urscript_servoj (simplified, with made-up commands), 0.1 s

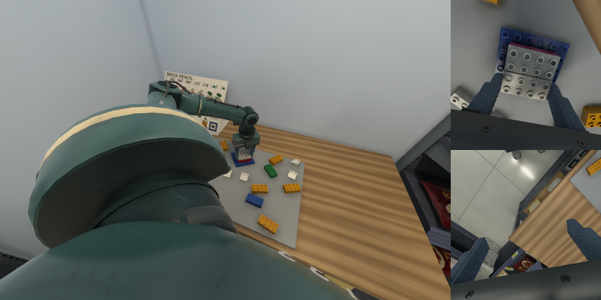R joints 112 35 -80 113 -64 103 -97, 344 -104 388, 0 0 -100, 0 100 0, 110. L joints 59 76 -82 88 83 -68 -92, 406 481 48, 1 1 -100, 96 -27 0, 63. Torso joints 501. Base. Head 60 43. Camera 68 69 574, 36 63 -68, 87 -50 0
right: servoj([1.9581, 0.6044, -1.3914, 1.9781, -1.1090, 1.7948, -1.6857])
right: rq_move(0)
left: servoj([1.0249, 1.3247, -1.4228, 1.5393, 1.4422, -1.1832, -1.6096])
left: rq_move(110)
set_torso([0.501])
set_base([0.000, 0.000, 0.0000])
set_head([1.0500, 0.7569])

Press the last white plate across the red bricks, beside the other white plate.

right: servoj([1.9573, 0.5934, -1.3947, 1.9635, -1.1113, 1.7972, -1.6897])
left: servoj([1.0013, 1.2973, -1.4348, 1.4998, 1.4420, -1.1517, -1.6215])
left: rq_move(131)
set_torso([0.500])
set_head([1.0478, 0.7568])
